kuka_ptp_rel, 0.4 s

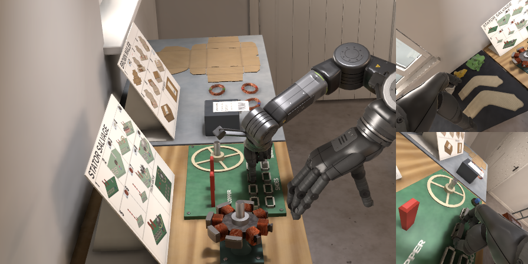R joints 121 39 -122 79 -101 95 -51, 601 -370 33, 1 1 -100, -3 -100 -1, 22, tips 15 22 124, 15 72 125, 7 45 63, -10 42 56, -22 42 51. L joints 136 51 -76 91 -93 101 -141, 527 282 360, -1 0 -100, -100 0 1, 96, tips 15 12 123, 21 -106 124, 4 -106 125, -13 -107 122, -28 -104 102. Torso joints 140. Base. Camera 723 1145 939, 1 -89 -45, -100 1 -5

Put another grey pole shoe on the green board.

R: PTP_REL {A1 1.80, A2 0.21, A3 0.59, A4 0.15, A5 0.63, A6 1.71, A7 -1.11}
R: GRIP(25.7)
R: SET_thumb({thumb_x 0.0, thumb_y -2.4, thumb_z 0.0})
R: SET_index({index_x 0.0, index_y 2.5, index_z -0.1})
R: SET_middle({middle_x 0.0, middle_y -1.0, middle_z 2.1})
R: SET_ring({ring_x 0.1, ring_y -1.2, ring_z 2.3})
